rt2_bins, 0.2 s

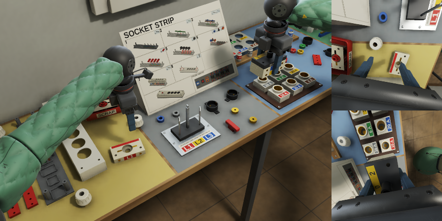R 768 -338 158, 0 0 -100, -100 -9 0, 56. L 839 138 89, 1 0 -100, -99 11 -1, 73. Camera 147 323 747, 68 -31 -67, -46 -89 -5

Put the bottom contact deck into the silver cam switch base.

0 128 128 128 128 128 128 149 100 129 126 128 128 128 87
